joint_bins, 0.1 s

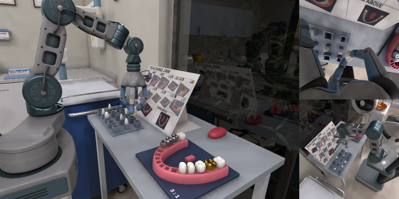R joints -73 70 11 110 8 62 115, 448 150 114, -4 -7 -100, -48 -87 8, 160, tips 0 -126 136, 18 0 158, 0 125 137, -19 0 158. Torso joints 591. Base. Camera 142 -542 383, 46 83 -30, 87 -49 0

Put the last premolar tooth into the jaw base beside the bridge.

136 135 126 131 129 127 123 255 128 128 128 128 128 128 128 128 128 128 128 128 128 128 128 128
